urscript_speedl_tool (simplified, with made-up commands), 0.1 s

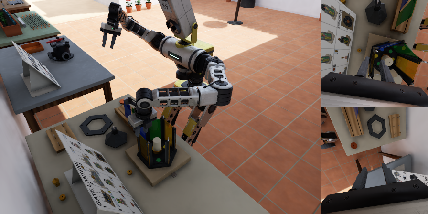R -323 485 1223, -31 92 -24, -73 -39 -56, 42. L -92 649 657, -13 98 17, 79 0 61, 30. Base. Camera 873, -1 62 79, 100 1 0

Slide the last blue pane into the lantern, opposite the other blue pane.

right: speedl(in_tool([0.000, 0.000, 0.000, 0.00, 0.00, 0.00]), a=5)
right: rq_move(157)
left: speedl(in_tool([0.221, 0.069, -0.043, 0.01, -0.11, 0.00]), a=5)
left: rq_move(184)
set_base([0.000, 0.000, 0.00])
